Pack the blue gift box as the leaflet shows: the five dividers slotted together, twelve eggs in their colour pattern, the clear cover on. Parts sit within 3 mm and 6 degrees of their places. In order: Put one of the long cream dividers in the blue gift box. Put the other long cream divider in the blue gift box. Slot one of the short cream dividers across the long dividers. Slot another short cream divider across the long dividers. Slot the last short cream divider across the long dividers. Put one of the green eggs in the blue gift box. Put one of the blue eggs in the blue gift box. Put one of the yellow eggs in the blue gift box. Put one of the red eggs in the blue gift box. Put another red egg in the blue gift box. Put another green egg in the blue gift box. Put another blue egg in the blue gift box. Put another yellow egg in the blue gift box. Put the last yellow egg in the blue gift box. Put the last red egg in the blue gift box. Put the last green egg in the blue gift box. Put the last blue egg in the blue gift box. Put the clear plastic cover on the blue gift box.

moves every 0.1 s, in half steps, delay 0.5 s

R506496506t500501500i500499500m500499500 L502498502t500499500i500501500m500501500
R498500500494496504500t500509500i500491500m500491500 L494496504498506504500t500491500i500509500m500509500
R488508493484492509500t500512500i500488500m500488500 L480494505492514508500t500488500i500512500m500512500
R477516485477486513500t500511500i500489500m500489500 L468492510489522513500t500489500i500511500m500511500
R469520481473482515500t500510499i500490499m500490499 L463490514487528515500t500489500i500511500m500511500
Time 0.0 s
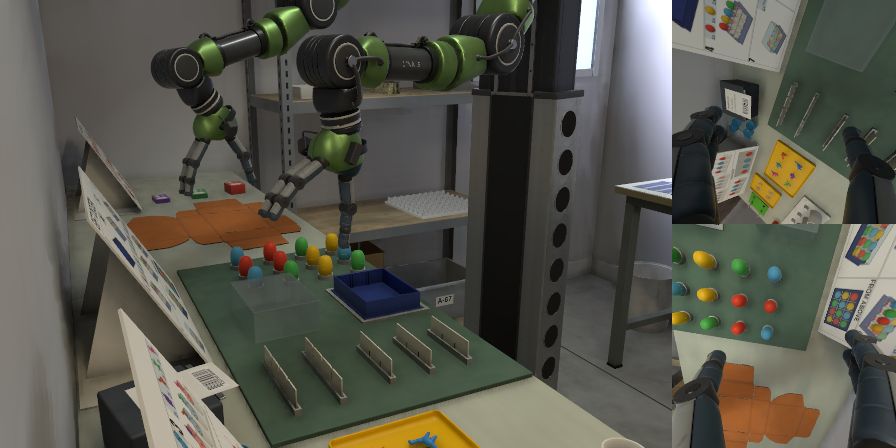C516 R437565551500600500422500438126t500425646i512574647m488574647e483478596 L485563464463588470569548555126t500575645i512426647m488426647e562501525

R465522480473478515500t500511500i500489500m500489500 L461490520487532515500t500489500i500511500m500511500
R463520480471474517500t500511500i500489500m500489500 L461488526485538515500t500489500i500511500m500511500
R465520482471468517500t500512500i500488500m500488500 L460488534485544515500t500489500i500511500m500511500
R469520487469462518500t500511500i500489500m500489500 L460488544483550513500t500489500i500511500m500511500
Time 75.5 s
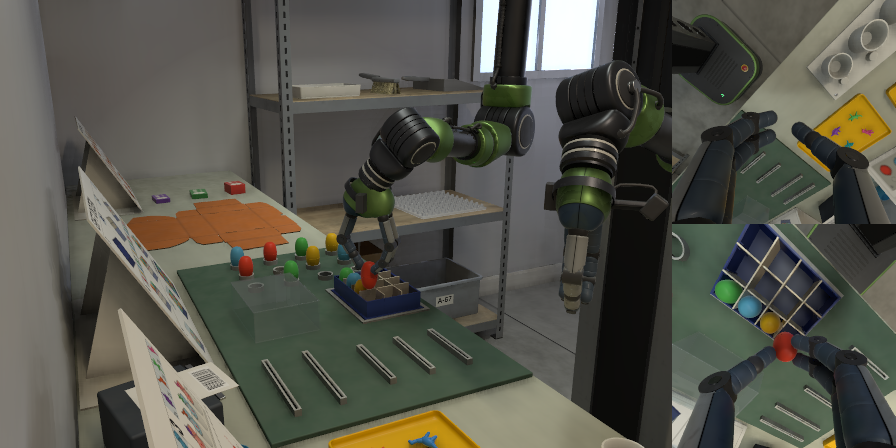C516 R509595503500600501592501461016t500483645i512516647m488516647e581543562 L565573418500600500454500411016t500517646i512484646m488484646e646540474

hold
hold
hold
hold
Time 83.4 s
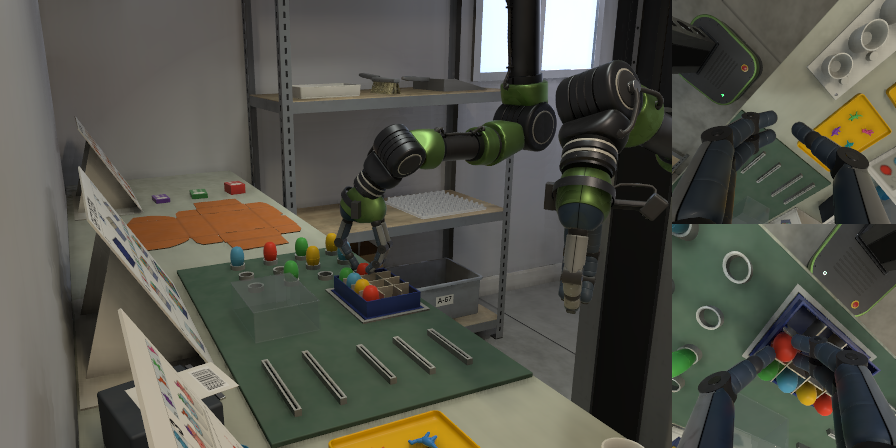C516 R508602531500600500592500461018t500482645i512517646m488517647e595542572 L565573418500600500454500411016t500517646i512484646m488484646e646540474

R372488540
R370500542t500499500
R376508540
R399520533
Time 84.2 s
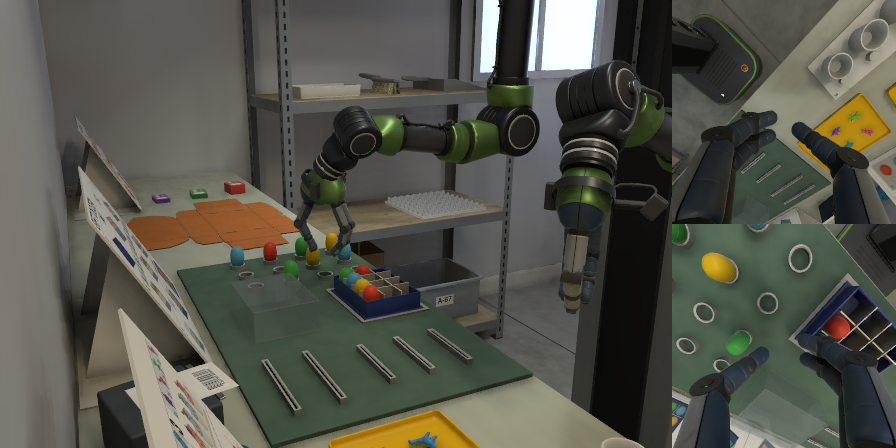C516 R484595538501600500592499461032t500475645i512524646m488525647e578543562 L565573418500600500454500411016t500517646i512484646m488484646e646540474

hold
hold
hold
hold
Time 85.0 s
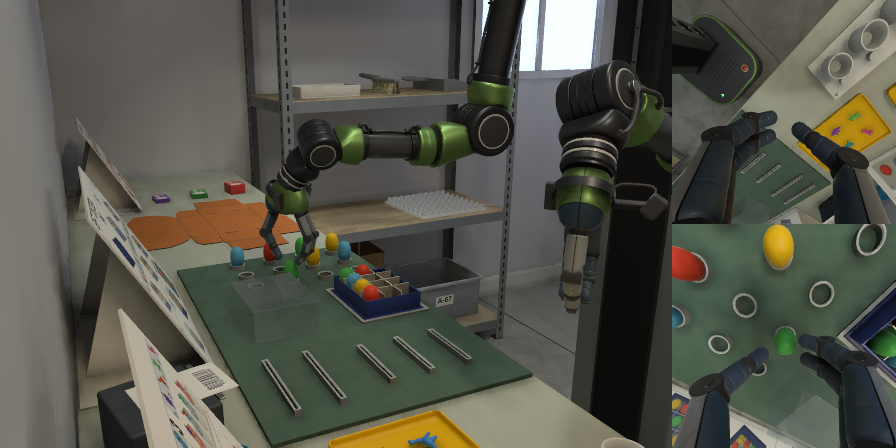C516 R471600542500600500592500461033t500474645i512524646m488525647e570542560 L565573418500600500454500411016t500517646i512484646m488484646e646540474

Rt500505500i500496500m500494500
Rt500505500i500496500m500494500
Rt500499500i500495500m500499499
Rt500502499i500499500m500497499
Rt500506498i500497499m500495498
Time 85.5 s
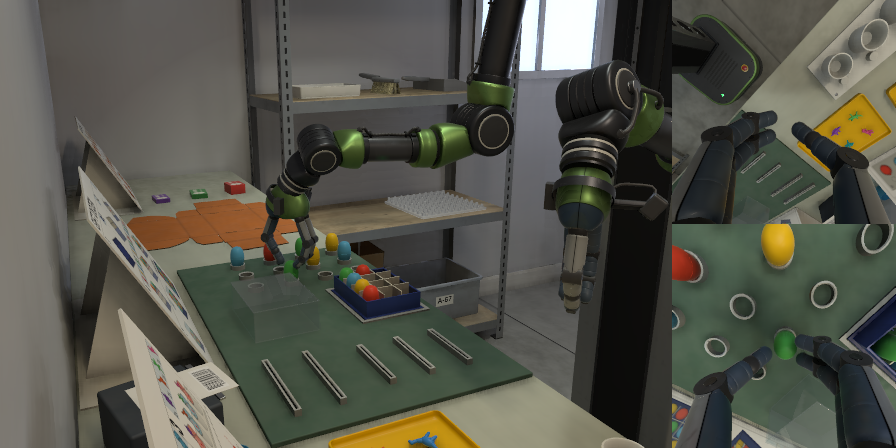C516 R471603542500600500592500461023t500479645i512520646m488519647e570542560 L565573418500600500454500411016t500517646i512484646m488484646e646540474

Rt500510497i500497498m500494498
R500496500t500507497m500495498
R500488500t500506498m500494498
R500468500
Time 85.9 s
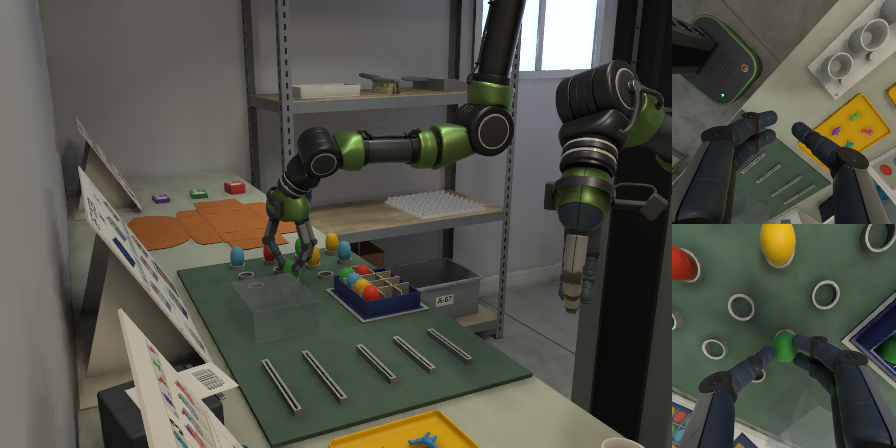C516 R471604542500600500592500461018t500481646i512516647m488516647e570542560 L565573418500600500454500411016t500517646i512484646m488484646e646540474

R504444500i500495499
R520420493
R541408482
R572424466
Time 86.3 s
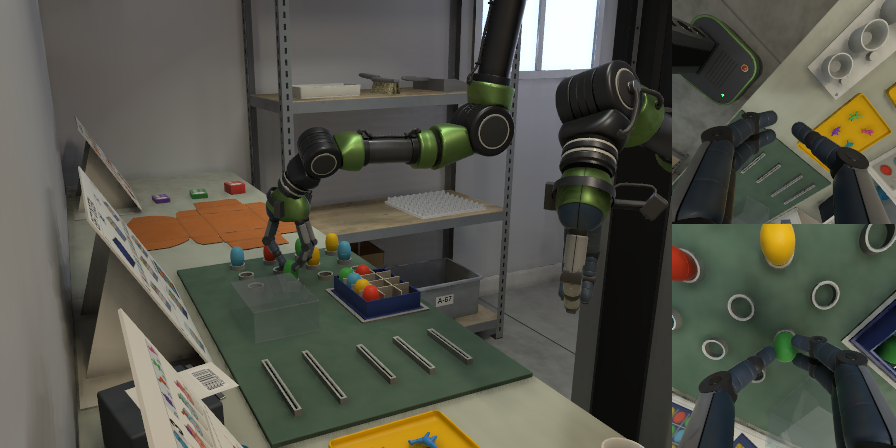C516 R471604542500600500592500461016t500483645i512517646m488516647e570542560 L565573418500600500454500411016t500517646i512484646m488484646e646540474

R600452453t500507498i500495498m500493498
R619480444t500508498i500494498m500492498
R627494440t500508497
R629502440
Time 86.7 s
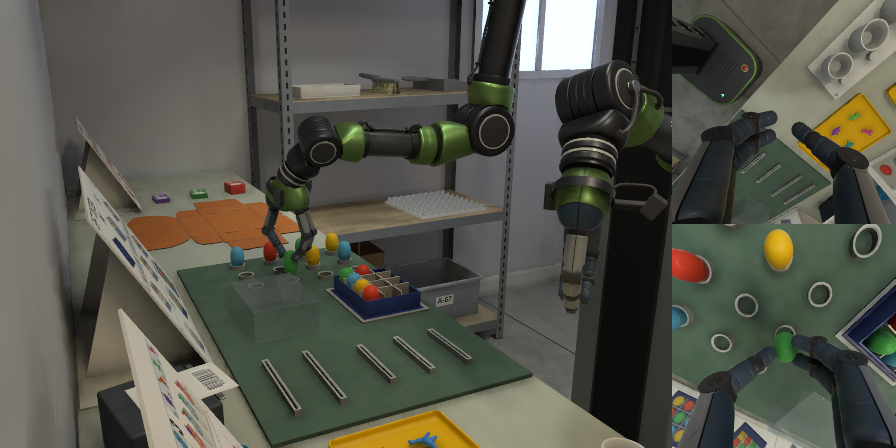C516 R473593541500600500592500461016t500483645i512516647m488516647e572542561 L565573418500600500454500411016t500517646i512484646m488484646e646540474

R625508442m500492497
R606522451
R582536462
R551548478
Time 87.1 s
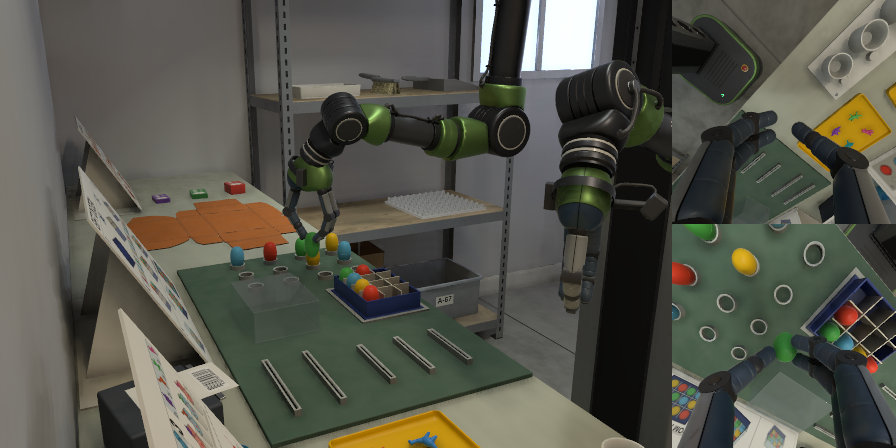C516 R490587533499600500592501461016t500483645i512516646m488516647e583543564 L565573418500600500454500411016t500517646i512484646m488484646e646540474

R525554489
R510554496
R504548500
R502538500
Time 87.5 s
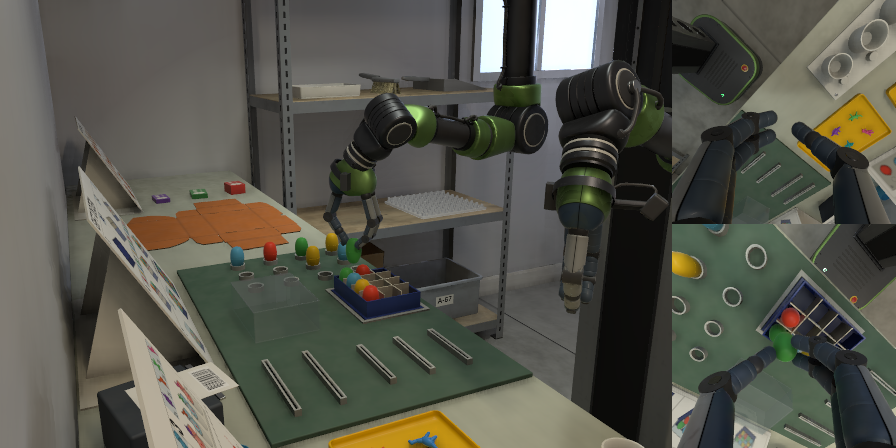C516 R506589525499600500592501461015t500483645i512516646m488516647e591542571 L565573418500600500454500411016t500517646i512484646m488484646e646540474

R502528502
hold
hold
hold
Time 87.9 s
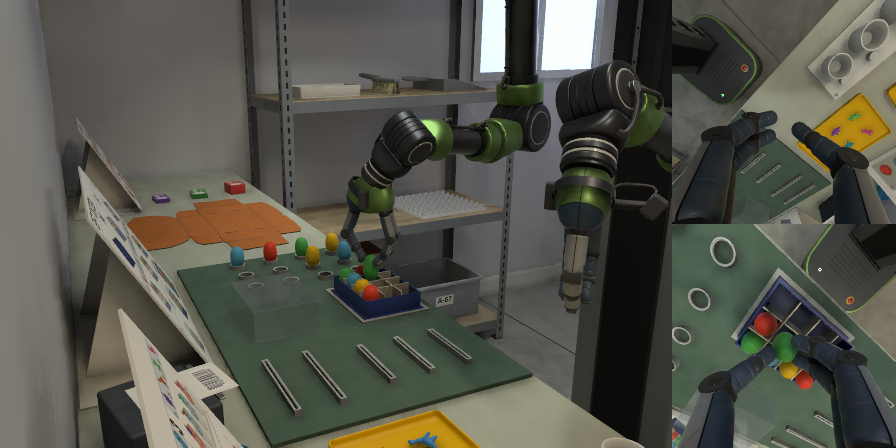C516 R511599523500600500592500461015t500483645i512516646m488516647e592542572 L565573418500600500454500411016t500517646i512484646m488484646e646540474

hold
Rt500504499i500497499m500496499
R502498500t500501500i500500501m500500501
Rt500499500i500502500m500502500
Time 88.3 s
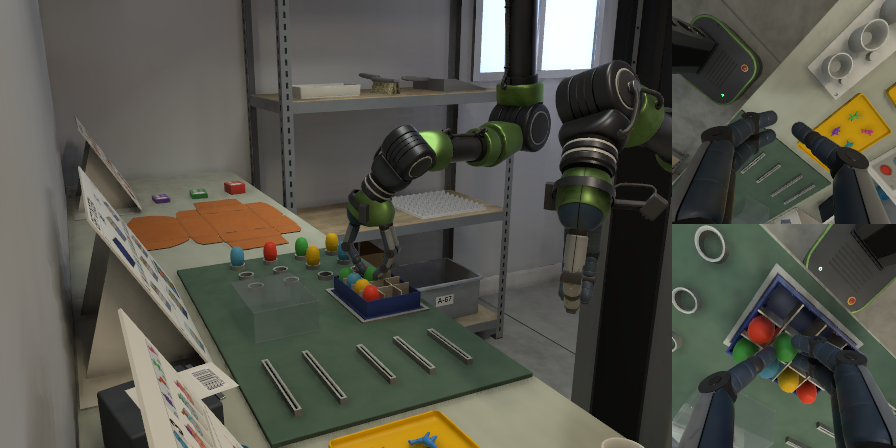C516 R511602523500600500592500461015t500483645i512516646m488516647e592542572 L565573418500600500454500411016t500517646i512484646m488484646e646540474

R502494502t500497500i500503500m500503500
R500476506t500496499i500504499m500504499
R499456518500504500500t500493500i500507500m500508500
R490452551500508500500m500507500
R480460587500514500500i500504500m500505500
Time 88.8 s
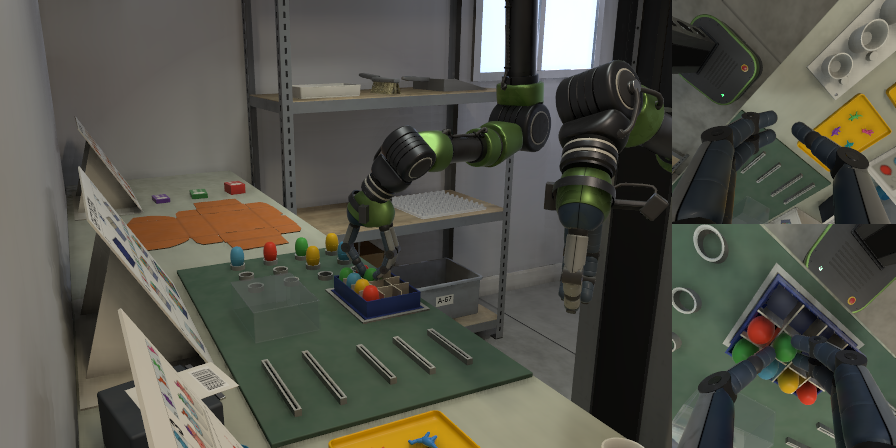C516 R511602523500600500592500461017t500482645i512517647m488516648e592542572 L565573418500600500454500411016t500517646i512484646m488484646e646540474

R474476619500518500500
R471488636500518500500
R469496644500520502500
R467498646502520502500
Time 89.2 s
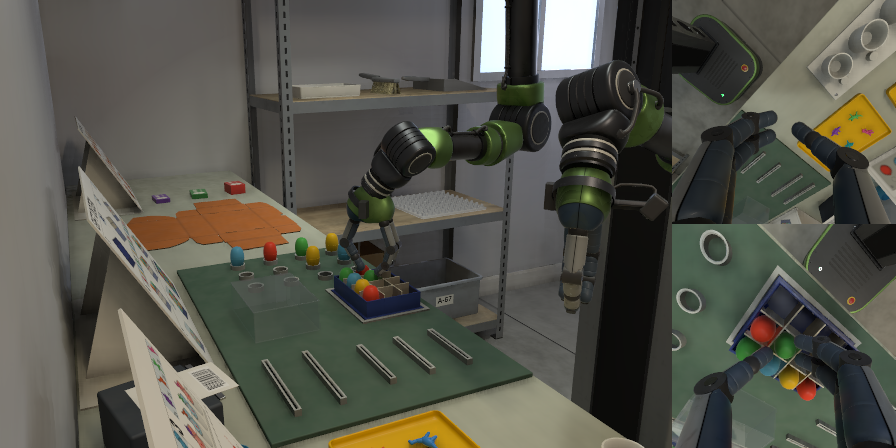C516 R511598524500600500592500461027t500477645i512522647m488522647e594542573 L565573418500600500454500411016t500517646i512484646m488484646e646540474

R469504644502520502500
R472510633502518500500
R477522609502516500500
R484530581502512502500
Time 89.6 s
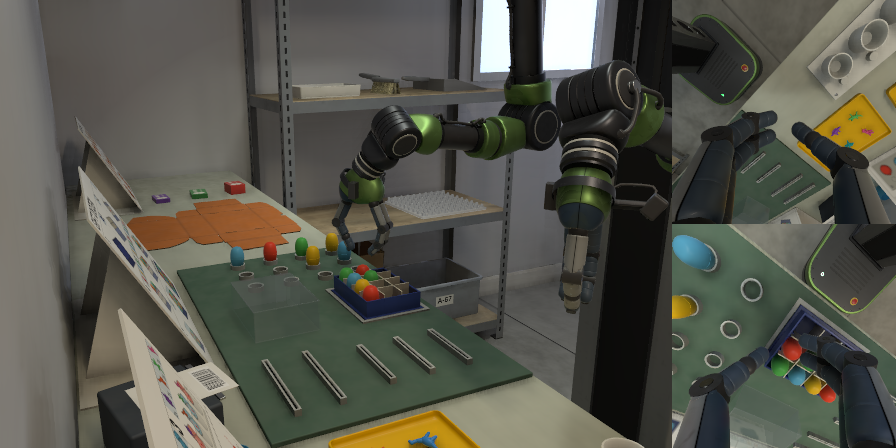C516 R506594542501600499588499452033t500475645i512524647m488525647e599541572 L565573418500600500454500411016t500517646i512484646m488484646e646540474

R490532551502508502500
R495526526
R499516512
hold
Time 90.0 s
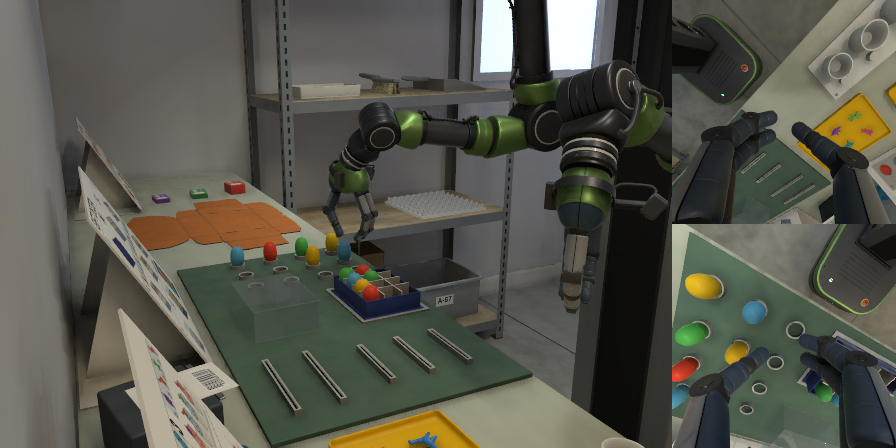C516 R501595564501600499582499443033t500475645i512524647m488525647e600542567 L565573418500600500454500411016t500517646i512484646m488484646e646540474

hold
hold
R502512502t500504500i500496500m500495500
R502524502t500505500i500495500m500494500
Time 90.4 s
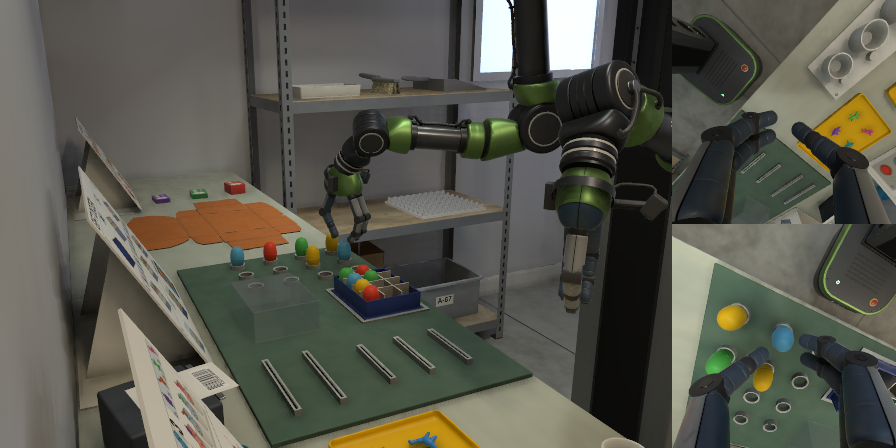C516 R499600572500600499580499440033t500475645i512524647m488525647e599542565 L565573418500600500454500411016t500517646i512484646m488484646e646540474

R502524502
R500516502t500505500i500495500m500494500
R502508502t500505500i500495500m500494500
Ri500495500m500494500
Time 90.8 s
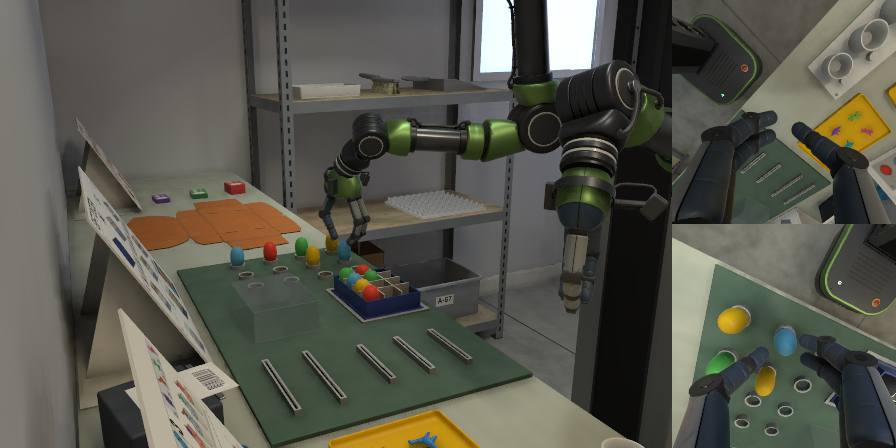C516 R499601573500600500580500440032t500475645i512524647m488524647e599542565 L565573418500600500454500411016t500517646i512484646m488484646e646540474

Rt500499500i500495500m500499499
Rt500502499i500499499m500497498
Rt500506498i500497499m500495498
Rt500509497i500497498m500494498
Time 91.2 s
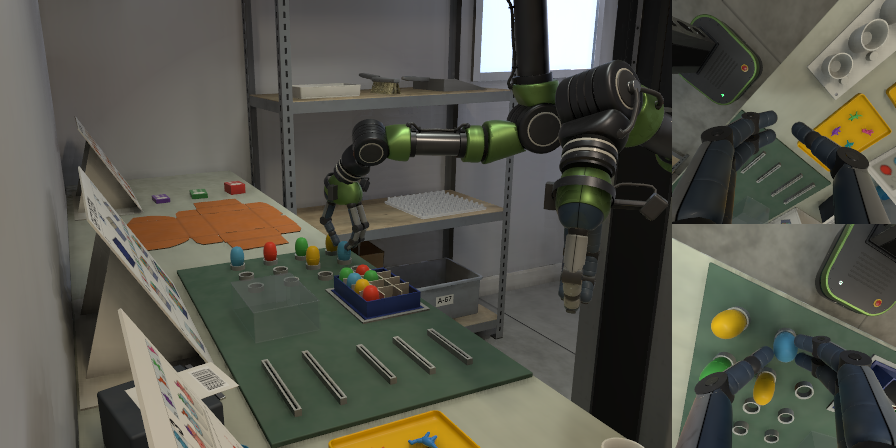C516 R499604573500600500580500440019t500482645i512517647m488517647e599542565 L565573418500600500454500411016t500517646i512484646m488484646e646540474

R500496500t500507498i500497499m500495499
R500488500
R500466500500498500500
R502440498500496500500
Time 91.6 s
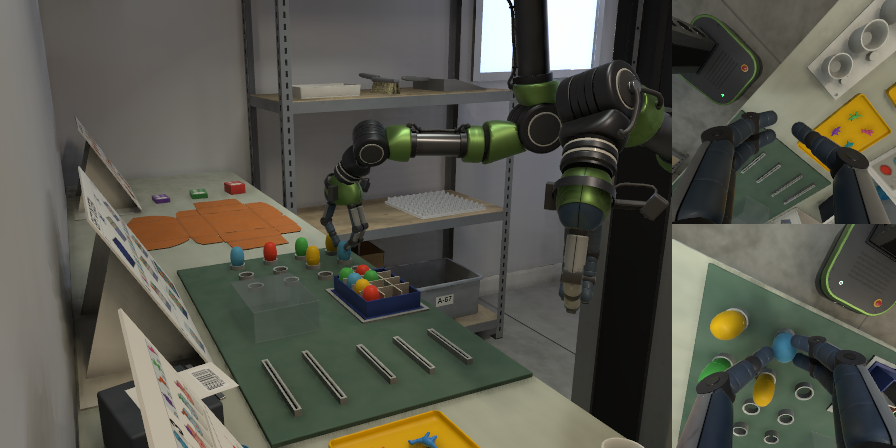C516 R499604573500600500580500440018t500481645i512516646m488516646e599542565 L565573418500600500454500411016t500517646i512484646m488484646e646540474

R509416478500492500500
R516406451500488500500
R524426415500486500500
R532456384500486500500t500506498i500495498m500493498
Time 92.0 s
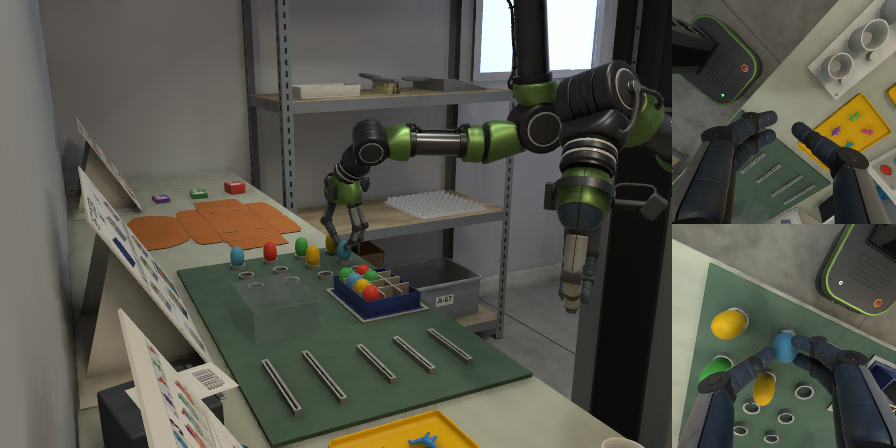C516 R499603573500600500580500440017t500483645i512516646m488517647e599542565 L565573418500600500454500411016t500517646i512484646m488484646e646540474

R538482366500484500500t500507497m500492497
R539494358498484500500t500508497i500494498
R539500354498484498500
R539502352498484498500
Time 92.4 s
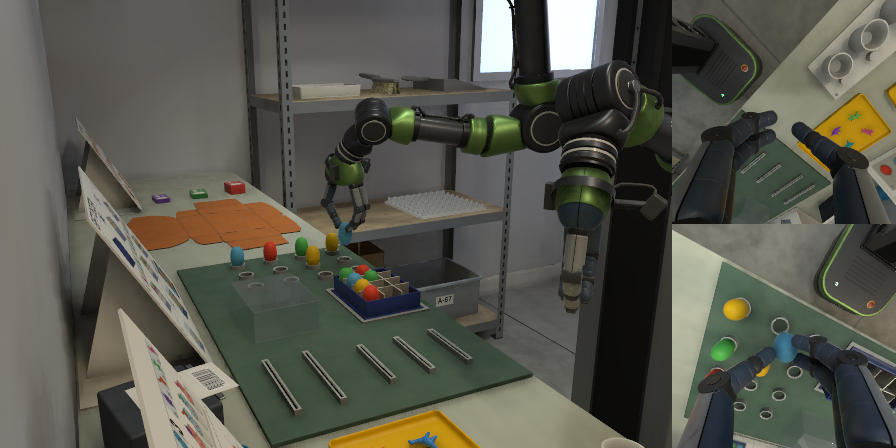C516 R501589567500600500583500444017t500483645i512516646m488517647e601541567 L565573418500600500454500411016t500517646i512484646m488484646e646540474

R539504352498484498500t500507498
R539508356498486500500
R534522378498488500500
R527536405498490498500
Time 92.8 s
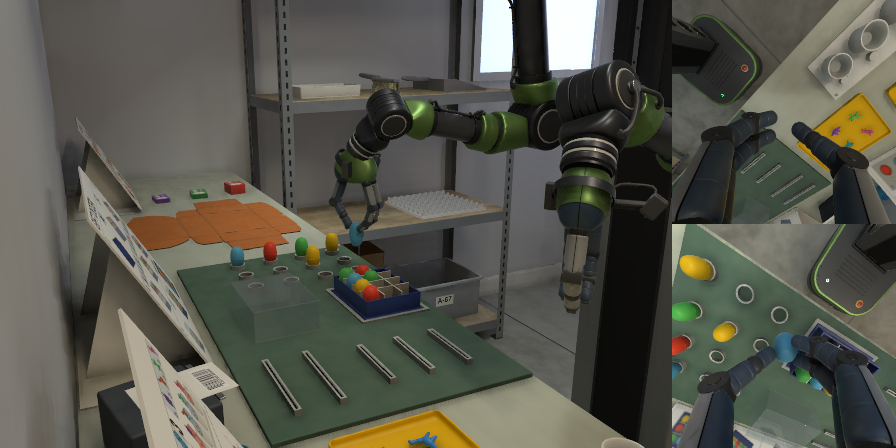C516 R506587545499600501587501452016t500483645i512516646m488516647e600541572 L565573418500600500454500411016t500517646i512484646m488484646e646540474

R517550441
R509554470498496498500
R504552490
R502548498t500505498i500497499m500495498
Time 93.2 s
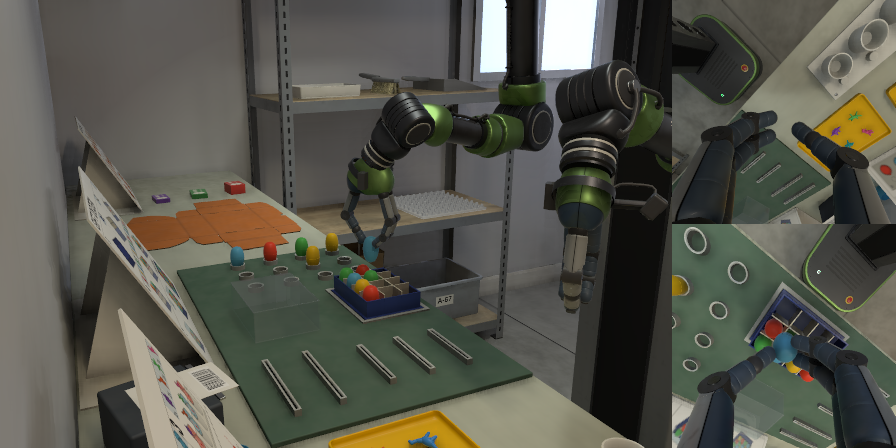C516 R512589522499600501591501459016t500483645i512516646m488516647e592542572 L565573418500600500454500411016t500517646i512484646m488484646e646540474

R502538502
R502528502
hold
hold
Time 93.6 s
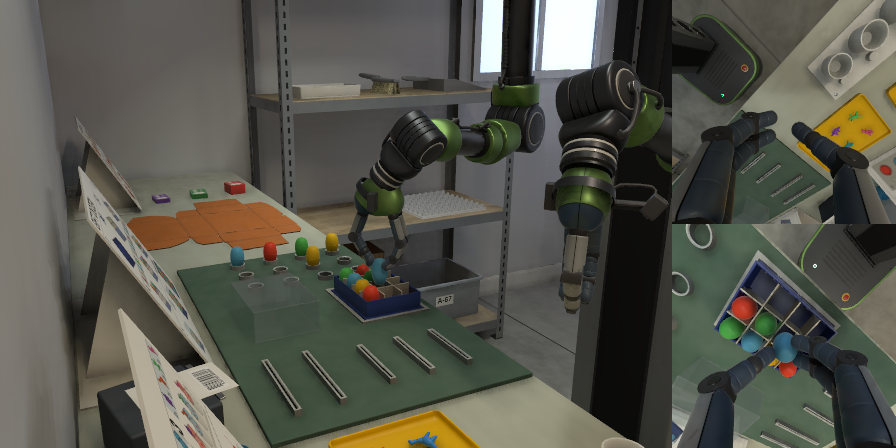C516 R514598515500600500592500462016t500483645i512516646m488516647e589543571 L565573418500600500454500411016t500517646i512484646m488484646e646540474

hold
hold
hold
Rt500505499m500495499
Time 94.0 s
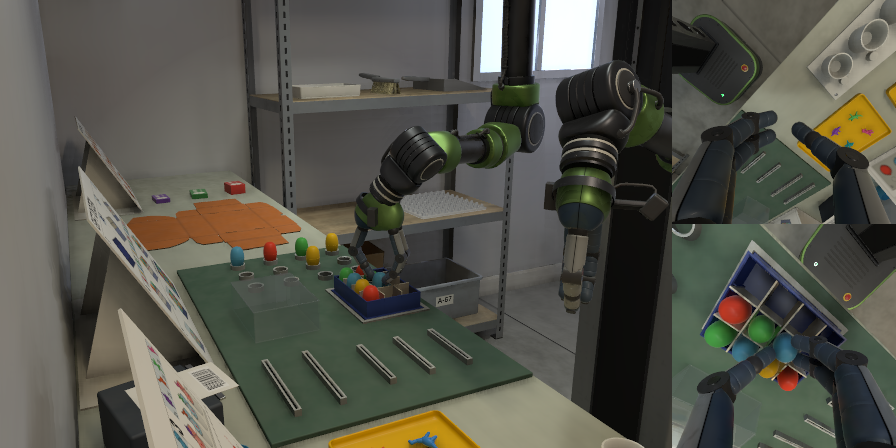C516 R514602515500600500592500462016t500483645i512516646m488516647e589543571 L565573418500600500454500411016t500517646i512484646m488484646e646540474

R502498500t500502500i500499500m500498500
Rt500499500i500501500m500501500
R502494502t500498500i500502500m500502500
R498476506t500497500i500503500m500503500
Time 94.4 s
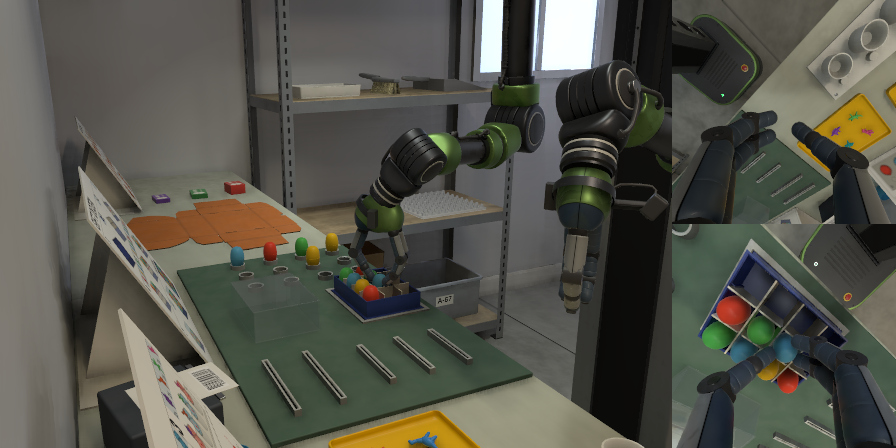C516 R514602515500600500592500462016t500483645i512516646m488516646e589543571 L565573418500600500454500411016t500517646i512484646m488484646e646540474

R493458514500502500500t500496500i500504500m500504500
R476452541500504500500t500495500i500506500m500506500
R457458572500508500500
R441474599500510500500t500497500i500504500
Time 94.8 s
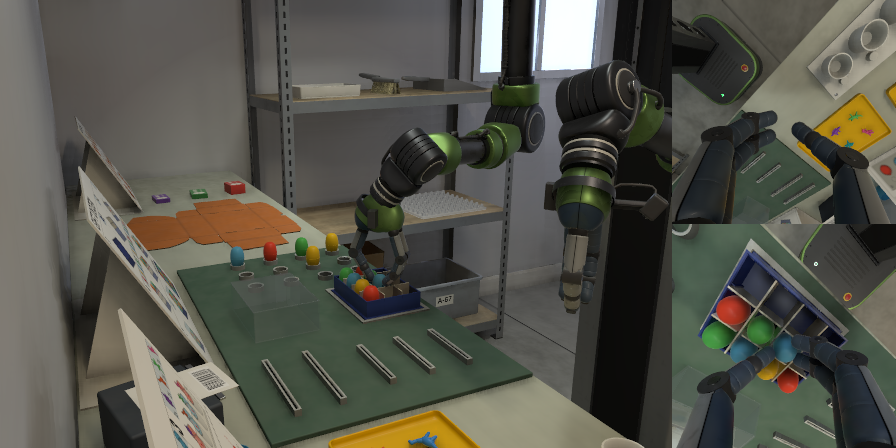C516 R514602515500600500592500462019t500481645i512517646m488518647e589543571 L565573418500600500454500411016t500517646i512484646m488484646e646540474

R431486613500510502500
R426494620502512502500
R424498624502512502500
R424500624502512502500
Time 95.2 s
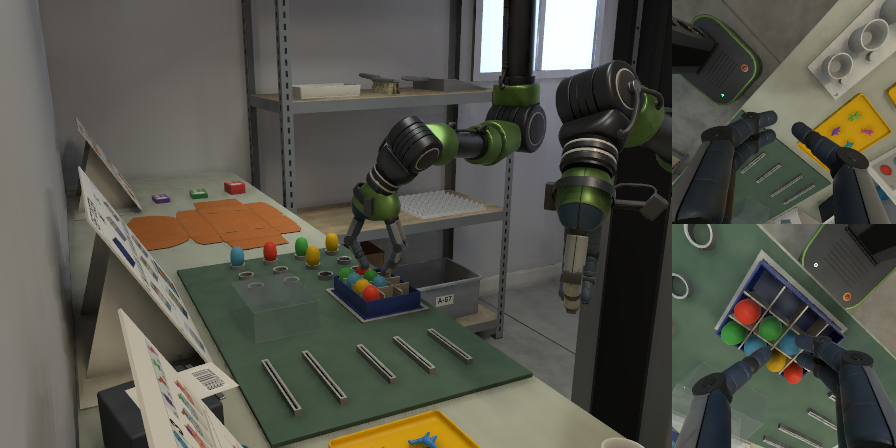C516 R511596520501600500592499460029t500476645i512522646m488523647e591543571 L565573418500600500454500411016t500517646i512484646m488484646e646540474

R424502624502510502500
R428504620502510502500
R431510611502510502500
R446520591500508502500
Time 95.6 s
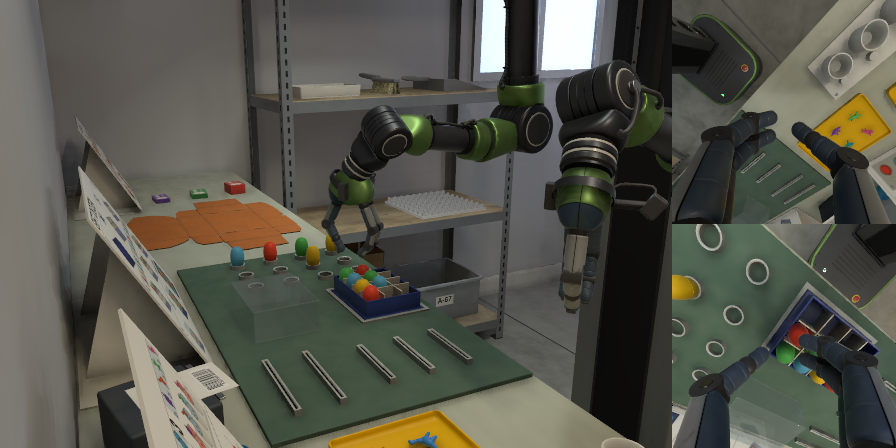C516 R498594540501600499589499454032t500475645i512524646m488524647e592543569 L565573418500600500454500411016t500517646i512484646m488484646e646540474

R461528566500506502500
R478530541
R489526521
R496516508502502500500
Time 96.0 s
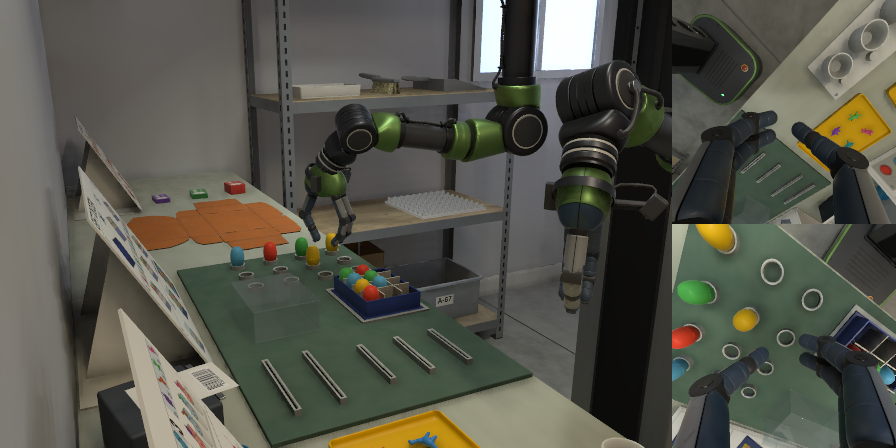C516 R486595559500600500586499449032t500475645i512524646m488524647e587543565 L565573418500600500454500411016t500517646i512484646m488484646e646540474

hold
R500502502
hold
hold
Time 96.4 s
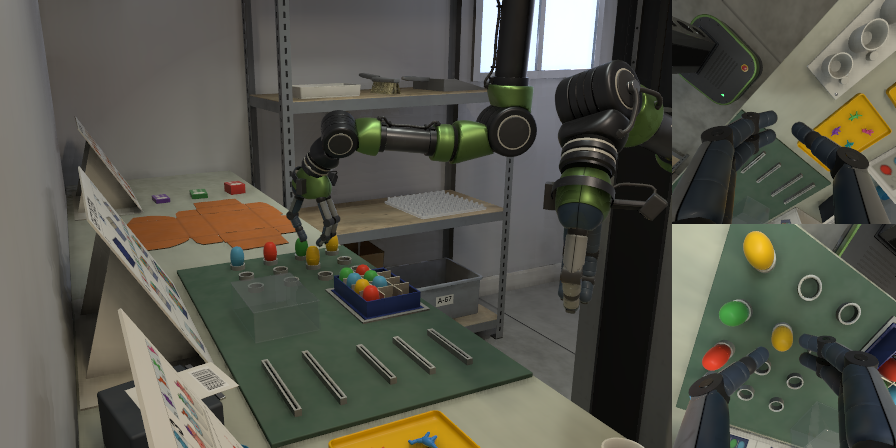C516 R482600565500600499585499447032t500475645i512524646m488524647e583543565 L565573418500600500454500411016t500517646i512484646m488484646e646540474

hold
R502510500t500504500i500495500m500494500
R502522500
R502524500t500504500
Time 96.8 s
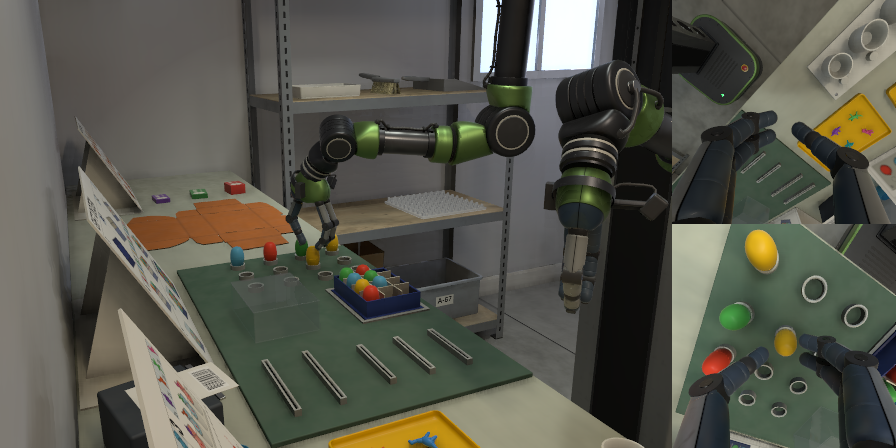C516 R482601566500600500584500446032t500475645i512524646m488524647e582543565 L565573418500600500454500411016t500517646i512484646m488484646e646540474

R500516500t500504500i500495500m500494499
Rt500504500i500496500m500494500
Rt500504500i500496500
Rt500499500i500495500m500501500
Rt500499500m500501499
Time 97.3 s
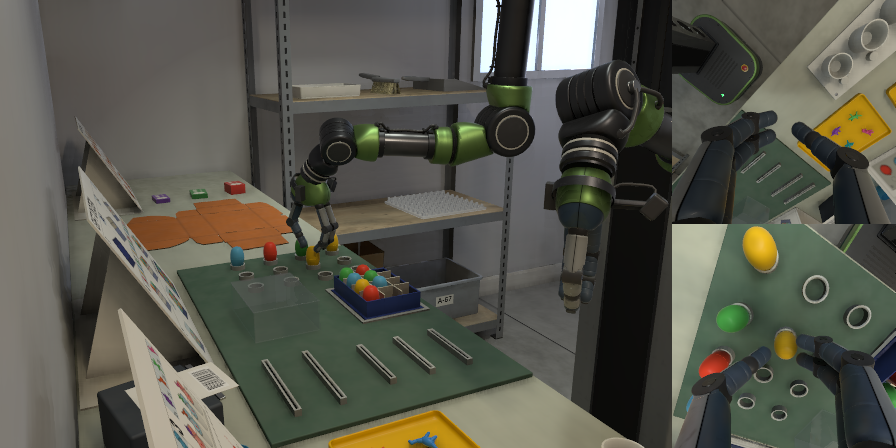C516 R482603566500600500584500446024t500478645i512520646m488519647e582543565 L565573418500600500454500411016t500517646i512484646m488484646e646540474

Rt500502500i500499500m500497499
Rt500507498i500499499m500494499
R502496500i500499499m500494499
R502488500i500497499
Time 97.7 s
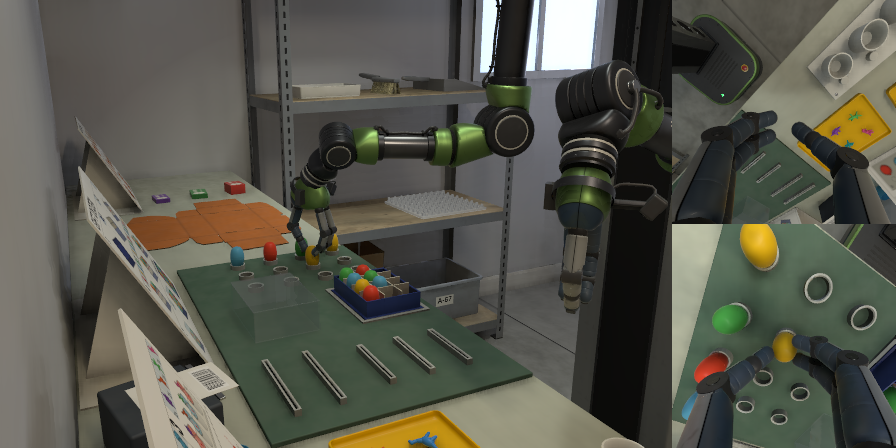C516 R481604566500600500584500446018t500481646i512516647m488516647e582543565 L565573418500600500454500411016t500517646i512484646m488484646e646540474

R502468500t500506498i500496498m500494498
R504444498500498500500
R513418483500494500500
R526406463500492500500
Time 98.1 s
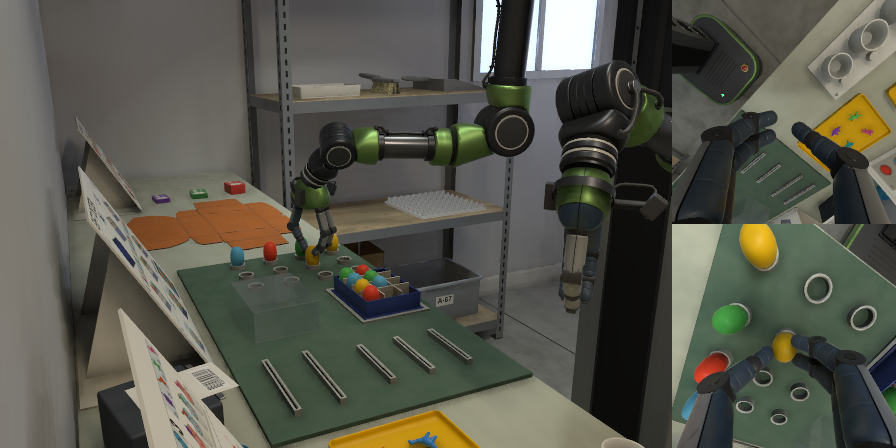C516 R481604566500600500584500446017t500482645i512516647m488516647e582543565 L565573418500600500454500411016t500517646i512484646m488484646e646540474

R545424432500492500500
R561454403500492500500t500506498i500496499m500493497
R571480386500492500500t500507498i500495499m500492497
R576492378498490500500t500508497m500491497
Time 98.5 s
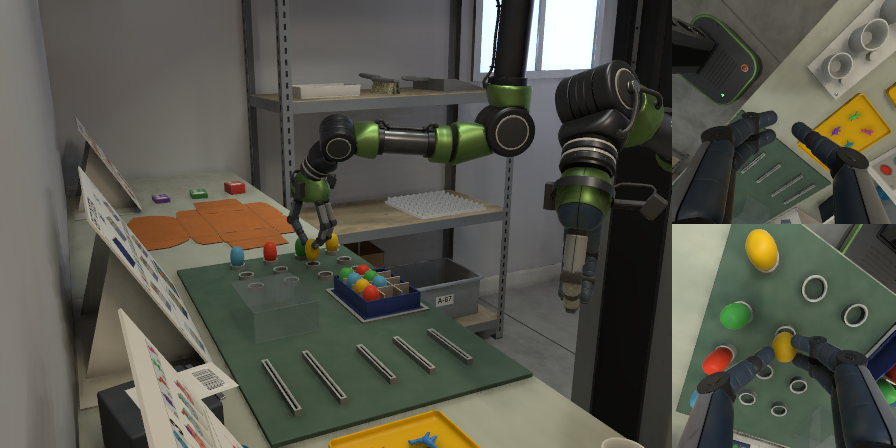C516 R482597565500600500585500447017t500482645i512516646m488516647e583543565 L565573418500600500454500411016t500517646i512484646m488484646e646540474

R576498376498490500500m500492497
R578502376498490498500
R578502376498492498500i500495498
R578502376498492498500
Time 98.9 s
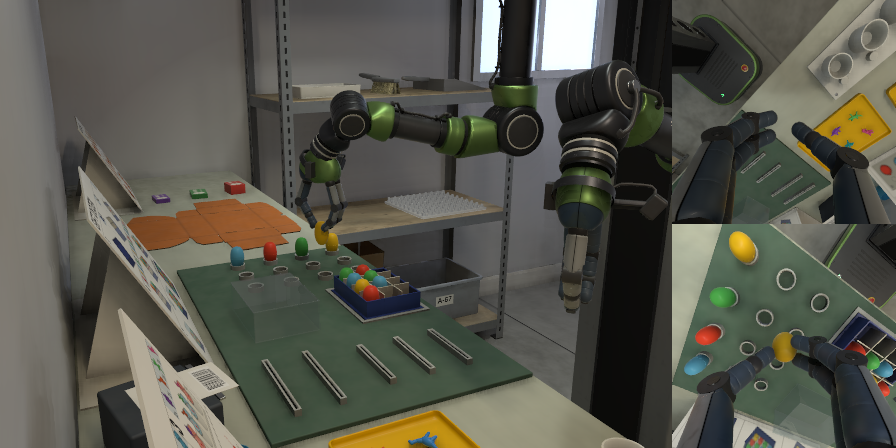C516 R490588552500600501587501451016t500482645i512516646m488515647e588543566 L565573418500600500454500411016t500517646i512484646m488484646e646540474

R578504376500492500500
R576508378500490500500
R565522397
R550536419498494498500
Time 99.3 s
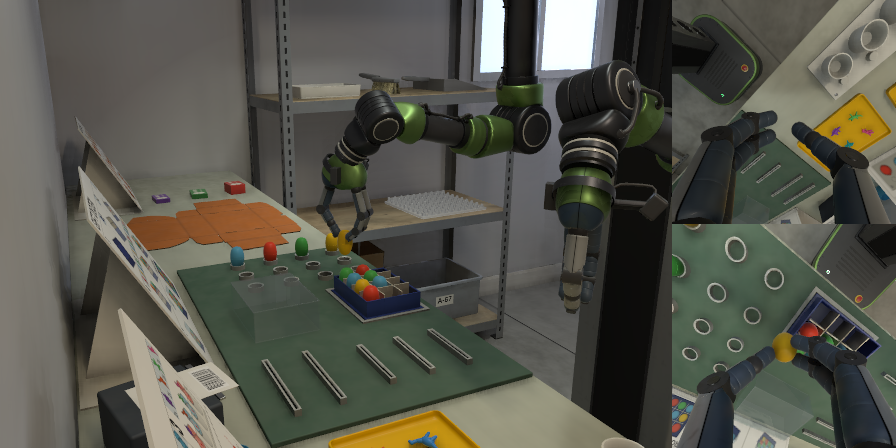C516 R503587529500600500590501456016t500482645i512516646m488515647e591543569 L565573418500600500454500411016t500517646i512484646m488484646e646540474

R532550452498496498500
R517554477
R506552492
R502546498
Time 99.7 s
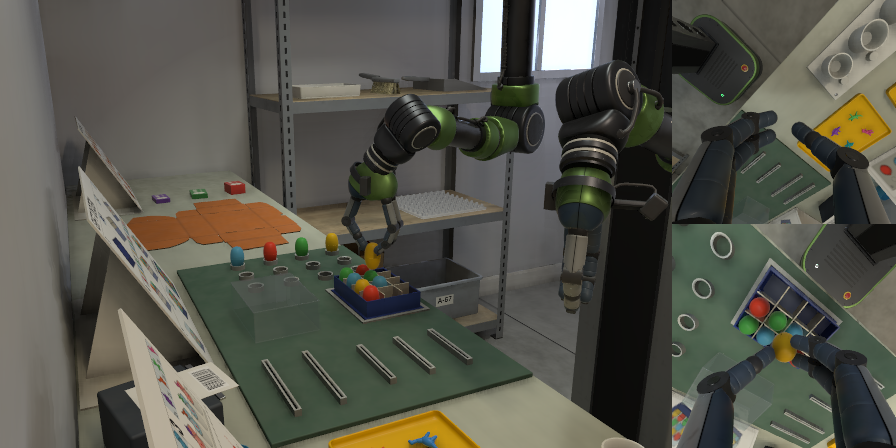C516 R514589513499600501592501460016t500482645i512515646m488515647e588543569 L565573418500600500454500411016t500517646i512484646m488484646e646540474

R502536500
R502528502
hold
hold
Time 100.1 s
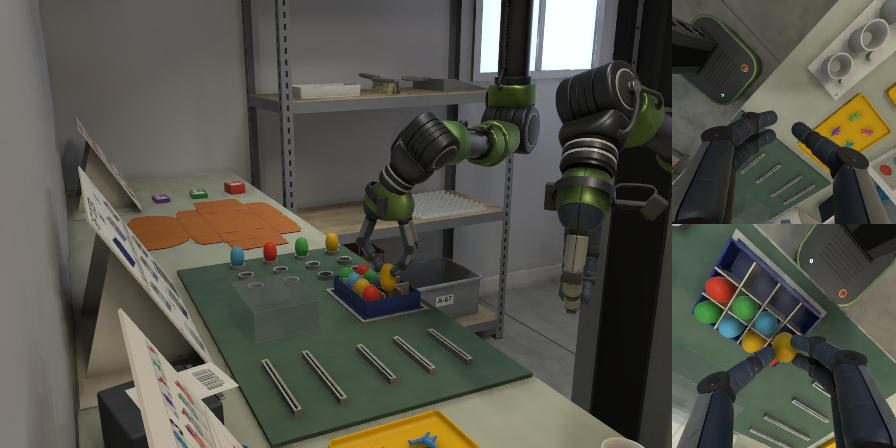C516 R518598507500600500592500462016t500482645i512515646m488515647e587543568 L565573418500600500454500411016t500517646i512484646m488484646e646540474

hold
hold
Rt500505499i500496499m500493498
R502496500t500502500i500499500m500498500
